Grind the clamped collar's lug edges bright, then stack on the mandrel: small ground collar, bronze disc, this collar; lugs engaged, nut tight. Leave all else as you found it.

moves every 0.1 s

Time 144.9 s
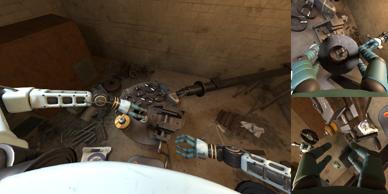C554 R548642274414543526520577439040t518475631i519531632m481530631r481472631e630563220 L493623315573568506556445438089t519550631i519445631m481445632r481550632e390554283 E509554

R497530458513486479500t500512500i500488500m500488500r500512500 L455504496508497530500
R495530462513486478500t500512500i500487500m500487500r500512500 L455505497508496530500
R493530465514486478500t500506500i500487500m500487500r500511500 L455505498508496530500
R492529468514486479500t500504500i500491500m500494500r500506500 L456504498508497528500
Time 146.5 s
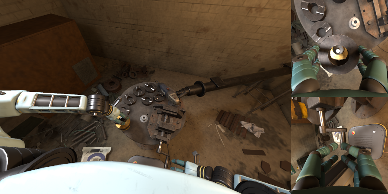C554 R544663253435573521570568478006t518489631i519511631m481511631r481489631e628568217 L464635314518596523578500438089t519550631i519445631m481446632r481551632e388551280 E509554

R495514501501500503500 L501511499501500501500
R493520502501500504500 L501517500
R492520502501500505500 L501517501500499501500
R491520502502501505500 L500516500
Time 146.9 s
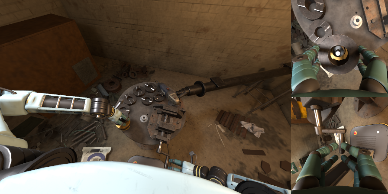C554 R541669253431570522566572479006t518489631i519511631m481511631r481489631e627574220 L464642314517596523579501438089t519550631i519445631m481446632r481551632e390553283 E509554

R492521502502501505500 L500516498
R492521502502500506500e494515541 L500514498
R491520502502499506500e491516540 L500513498e502510502
R489518502502499507500 L500511498e502510500
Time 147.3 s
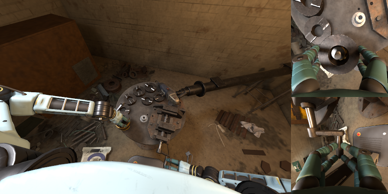C554 R538676255427564524561577480006t518489631i519511631m481511631r481489631e625580232 L464648314516596523579501439089t519550631i519445631m481446632r481551632e391556285 E509554

R486516502502499507500 L500510498e501510499
R484514503503500507500 L500508498
R482512504503500507500m500499499 L500506498
R480510505503500507500 L500503498
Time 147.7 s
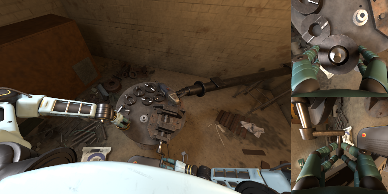C554 R532681256421556526554583483006t518489631i519512631m481512632r481489631e620587239 L464652314516596523579501439089t519550631i519445631m481446632r481550632e392559285 E509554

R479508506502500507500
R479505506502500507500
R481501505502500507500m500497499
R493495501i500497499
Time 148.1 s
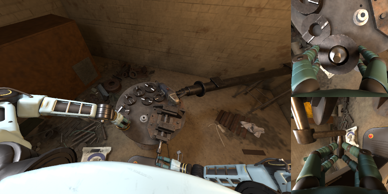C554 R525683258417549527546587485008t518489631i519514632m481514632r481489631e614592243 L464653314515596523579502439089t519550631i519445631m481446632r481550632e392559286 E509554

R506490497501500503500m500495498
R519486493i500496499
R524485491i500499500m500499500
R519489493
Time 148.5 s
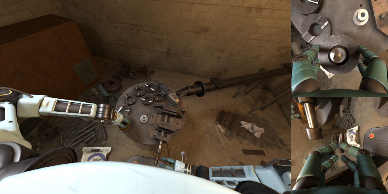C554 R531678257416548527545588485005t518489631i519510631m481510630r481489631e618588243 L464653315516596523579502439089t519550631i519445631m481446632r481550632e392559286 E509554

Ri500501500m500501501
hold
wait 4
R500500500
hold
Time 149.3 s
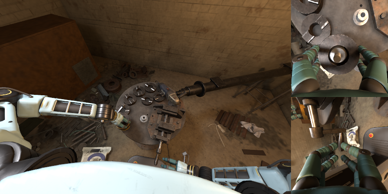C554 R533678256416547527545588485006t518489631i519511631m481511631r481489631e619587242 L464653314516596523579502439089t519550631i519445631m481446632r481550632e392559286 E509554

hold
hold
R500484499t500494500i500506500m500506500r500494500 Lt500478500i500538499m500537499r500465498
R500468499t500482500i500518500m500518500r500482500 Lt500492501i500513502m500513502r500488501
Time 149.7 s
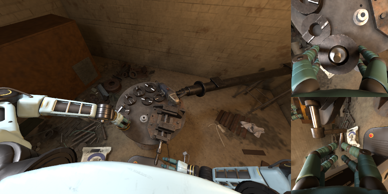C554 R533675256416547527545588485012t518486631i519514631m481514631r481486631e619586242 L464653314516596523579502439090t519551631i519445631m481445632r481551632e392559286 E509554

R500456499t500471500i500529500m500529500r500471500 Lt500501500i500499500m500499500r500501500
R499453499t500465500i500536500m500536500r500464500 Lt500503500i500497500m500497500r500503500
R499453499t500464499i500539499m500539499r500461499 Lt500505500i500496500m500496500r500505500
R499452499t500473499i500528499m500528499r500471499 L499498499t499512500i500491500m500491500r500511500
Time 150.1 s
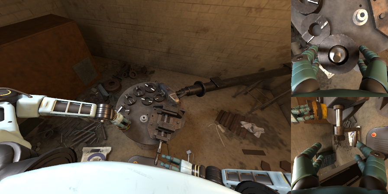C554 R533658256416548527546588485104t518439631i519559632m481559632r481441632e628572235 L464652314516596523579501439104t519558631i519438631m481439632r481557632e392559286 E509554

R499452500i500517499m500517499 L499495499t499510500r500508500
R499455500t500495500 L500489499t499505500i500498500m500498499r500505499
R499468500 L500478499i500503500
L500467499t500499500
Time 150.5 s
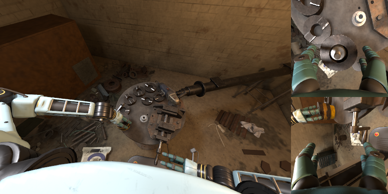C554 R533646257416548527546588485112t518434631i519566631m481566631r481434631e630565230 L464648314517596523579501439111t518563631i519436631m481437631r481562631e391558284 E509554

L500459500
R499499499 L500459500
L500471499
hold
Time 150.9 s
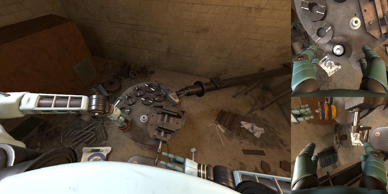C554 R533645257416547527545588485112t518434631i519566631m481566631r481434631e630564230 L464635315517596523579501439109t518563631i519438631m481437631r481562631e388554280 E509554

hold
hold
hold
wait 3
L500500500
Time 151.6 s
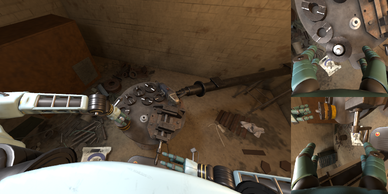C554 R533645257416547527545588485112t518434631i519566631m481566631r481434631e630564230 L464635315516596523579501439109t518563631i519438631m481437631r481562631e388554280 E509554

hold
hold
hold
R492499503510499496500 L509501502498484501500t500494500i500506500m500506500r500495500
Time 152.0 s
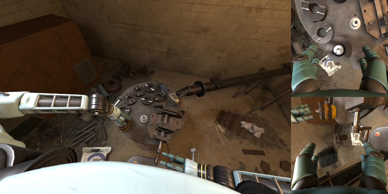C554 R533645257416547527545588486112t518434631i519566631m481566631r481434631e630564230 L464635315516596523579501439108t518562631i519438631m481438631r481562631e388554280 E509554

R485497507519498491500 L518502505496468501500t500488500i500512500m500513500r500488500
R479496509525497488500 L525503507495455501500t500488500i500512500m500512500e537506545
R478496510527496487500 L527503508495452501500t500489500i500511500m500512500r500489500e540507543
R477496510529496487500 L527503508495451501500t500489500i500511500m500512500r500489500
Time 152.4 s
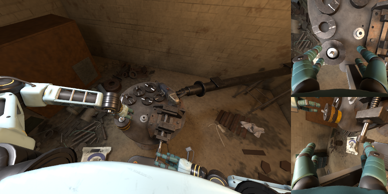C554 R526644260421548538556582512112t518434631i519566631m481566631r481434631e629570226 L472636318503598522599500485080t518547631i519451631m481452631r481549631e397555293 E509554

R475497511530496486500 L526503507495451501500t500489500i500511500m500512500r500489500
R474499512530496485500 L526503507495452499500t500489500i500511500m500512500r500489500
R473501513530496484500 L526503508495452498500t500496500i500510500m500505500r500489500
R472503515529496485500 L525503508496452497500t500495500i500504500m500505500r500496500
